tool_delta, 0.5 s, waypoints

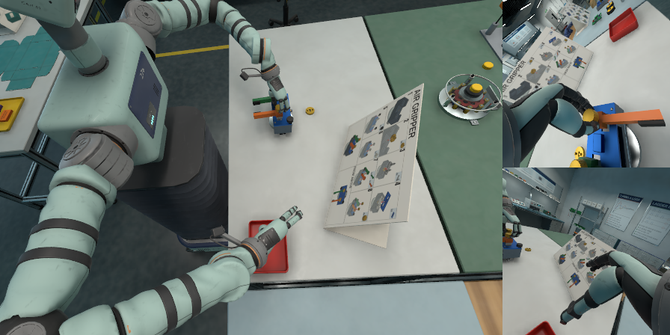R -5 628 173, 13 85 51, 87 -34 35, 81, tips 13 -10 103, 18 89 104, 3 90 105. L 14 726 612, 0 100 1, -61 -1 80, 19, tips 12 -23 105, 18 -55 105, 3 -55 105. Base. Camera 1714, -10 88 46, 99 12 0

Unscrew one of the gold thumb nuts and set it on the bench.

R499500500 L500499500500501390486t503488497i499507498m500503499 B500499500
